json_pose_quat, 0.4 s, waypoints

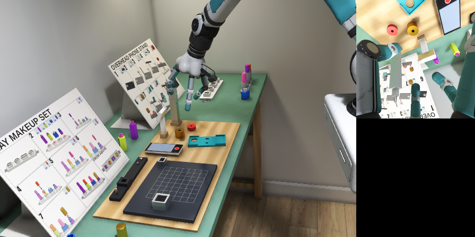R 581 -407 192, 41 -15 -90, 91 2 41, 71, tips 0 -51 147, 113 -36 129, 23 32 147, -23 32 147, -111 -36 130. Base. Camera 343 847 670, 19 -89 -42, -98 -16 -10
{"arm": {"position": [0.581, -0.407, 0.192], "rotation": [0.202, 0.695, 0.683, 0.094], "gripper": 0.071, "thumb": [0.000, -0.051, 0.147], "index": [0.113, -0.036, 0.129], "middle": [0.023, 0.032, 0.147], "ring": [-0.023, 0.032, 0.147], "little": [-0.111, -0.036, 0.130]}, "base": [0.000, 0.000, 0.000]}

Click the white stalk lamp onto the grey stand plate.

{"arm": {"position": [0.645, -0.404, 0.152], "rotation": [0.170, 0.765, 0.601, 0.157], "gripper": 0.048, "thumb": [0.000, -0.034, 0.146], "middle": [0.018, 0.025, 0.146], "ring": [-0.018, 0.025, 0.146], "little": [-0.113, -0.037, 0.130]}}
